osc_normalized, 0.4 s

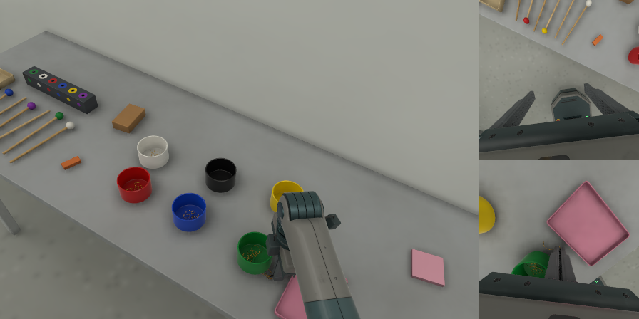R 430 -676 814, 0 1 -100, -100 -6 0, 3. L 644 80 1038, 0 0 -100, 0 -100 0, 128. Camera 54 -502 1630, 67 -10 -74, -7 -100 7

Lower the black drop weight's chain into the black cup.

[0.000, 0.000, 0.000, 0.000, 0.000, 0.000, 1.00, 0.000, 0.000, 0.000, 0.000, 0.000, 0.000, -1.00]
